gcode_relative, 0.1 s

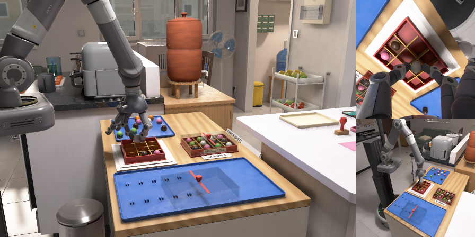R 474 -28 84, 3 -5 -100, -50 86 -6, 27, tips 0 -26 177, 30 125 157, 0 25 177, -30 125 157. Base. Camera -8 -1214 535, 47 83 -29, 87 -50 -1

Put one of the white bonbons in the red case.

G91 G1 X-13.0 Y-17.1 Z-0.9 A-0.5 B-0.5 C-0.4 S11.9
